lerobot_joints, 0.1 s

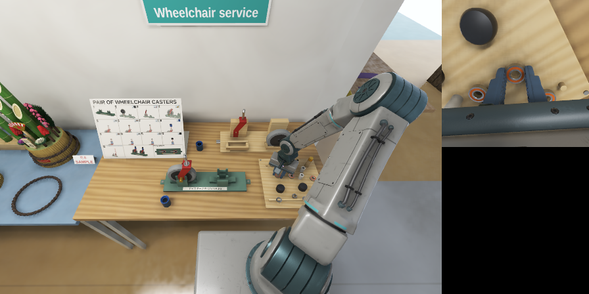R joints 39 52 27 118 -61 24 66, 469 -122 14, 0 0 -100, 50 87 0, 25. Torso joints 601. Base. Head 0 51. Camera 0 150 799, 63 0 -78, 0 -100 0
{"j1.pos": 39.2, "j2.pos": 52.3, "j3.pos": 26.8, "j4.pos": 118.4, "j5.pos": -60.8, "j6.pos": 24.1, "j7.pos": 66.1, "grip.pos": 23, "t1.pos": 601.3, "forward.pos": 0.0, "left.pos": 0.0, "turn_left.pos": 0.0, "pan.pos": 0.0, "tilt.pos": 51.0}

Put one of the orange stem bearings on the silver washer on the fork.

{"j1.pos": 40.3, "j2.pos": 50.4, "j3.pos": 28.6, "j4.pos": 119.3, "j5.pos": -58.9, "j6.pos": 25.5, "j7.pos": 64.7, "grip.pos": 0, "t1.pos": 601.3, "forward.pos": 0.1, "left.pos": 0.0, "turn_left.pos": 0.0, "pan.pos": 0.0, "tilt.pos": 51.0}
